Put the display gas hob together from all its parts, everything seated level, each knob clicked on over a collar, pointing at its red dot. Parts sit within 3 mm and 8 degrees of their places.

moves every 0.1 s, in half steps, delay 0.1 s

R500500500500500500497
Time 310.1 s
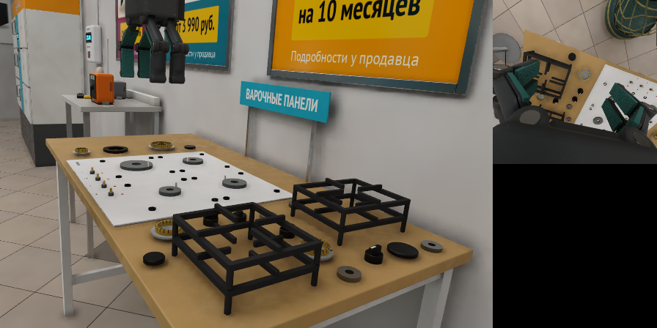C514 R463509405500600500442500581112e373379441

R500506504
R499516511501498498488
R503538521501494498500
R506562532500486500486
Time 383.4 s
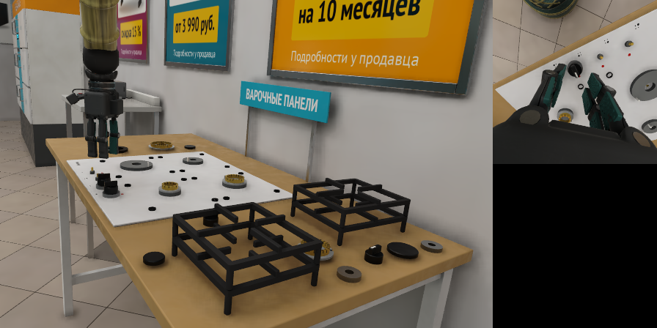C514 R412554495500600500516500599042e428412412

R499458502e494486477
R501476503e496492487
R502490501e498498495
hold
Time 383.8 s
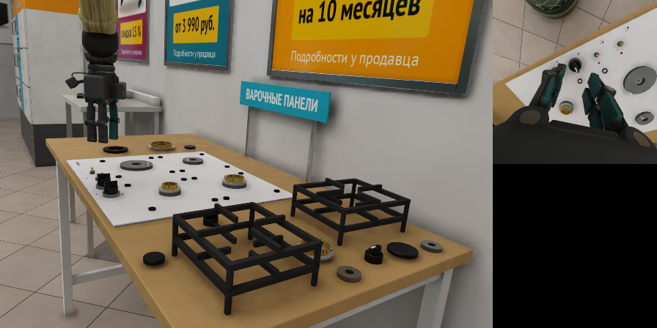C514 R412549495500600500516500599042e427410408

hold
hold
B503500505
B511500518
R500502504 B521501535
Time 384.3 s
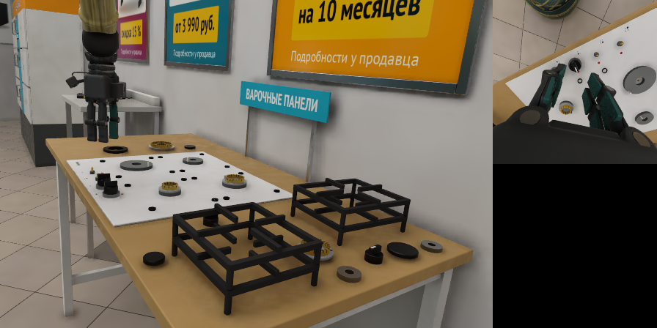C514 R412549497500600500515500599042e429410413

R501504507498498499500 B530501550
B535502557
R498500504 B536502559
B533502552
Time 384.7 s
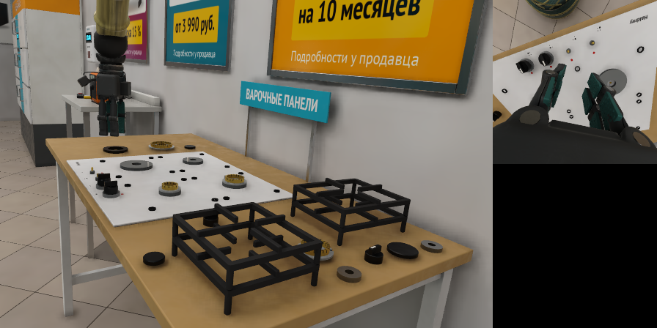C514 R409549526500600500498500600042e440409448

R498498499 B525501540
B515500524
B506500512
R499496493 B501500516
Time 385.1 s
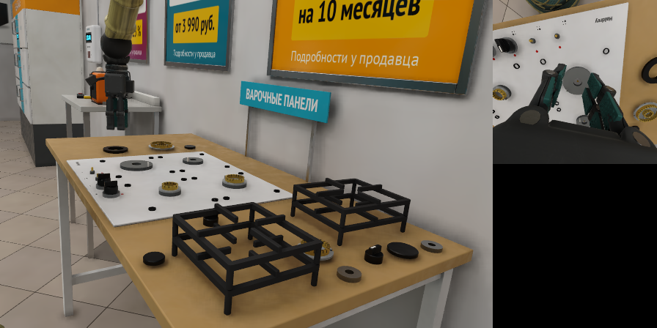C514 R405549545501600499488501599042e443409466

R499498497 B500500526
B500500527
B499500516
hold
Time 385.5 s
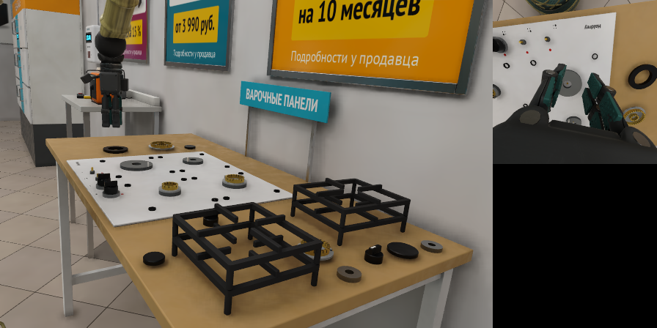C514 R398549552501600500481501598042e441409475

R501498494
hold
hold
hold
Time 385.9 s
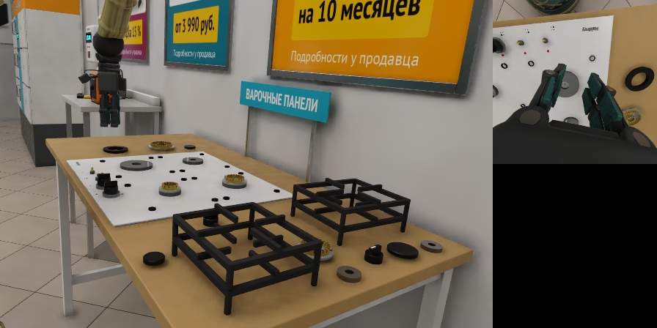C514 R398549551501600500481500598042e441409475

hold
hold
hold
R503500513500500500504
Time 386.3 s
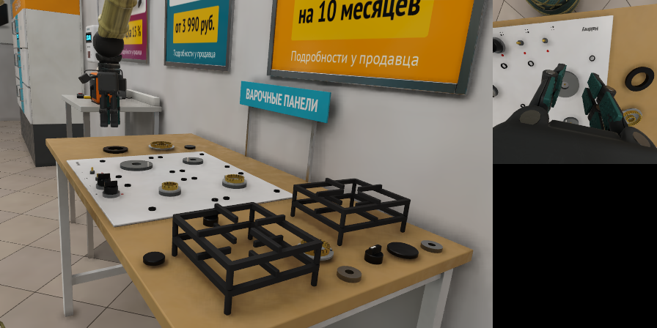C514 R398549551501600500481500598042e441409475

R508500529500500500513
R516502553e505522525
R522502576500500500511e507532535
R528502592e504536547
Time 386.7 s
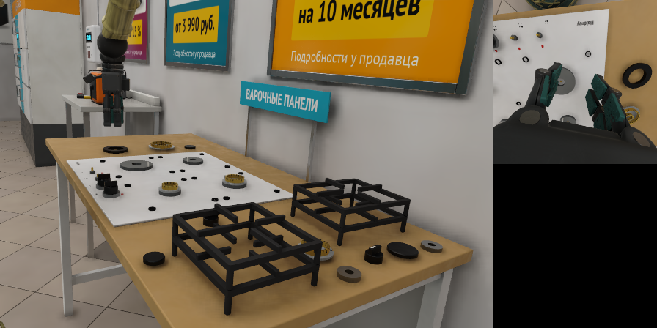C514 R401549560500600500481500598058e442414480

R530502600500500500513e499538551
R530502605e496542554
R530504605502500501513e493542555
R531502603e489542557
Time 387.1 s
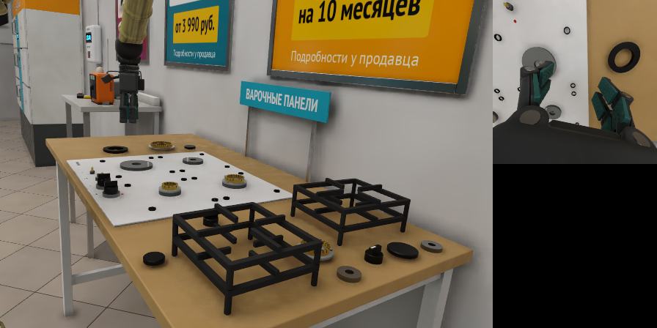C514 R407550582500600499481501598081e441423492

R531502603503500499511e489546557
R530502605e487550558
R530504605e481552560
R531506603e477556564
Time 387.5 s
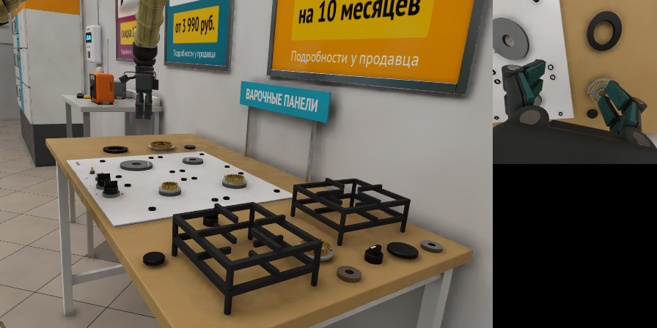C514 R414550605499600499481501598099e438435505

R532508601e474556561
R529510590e473556558
R521512575e476550548
R515512550
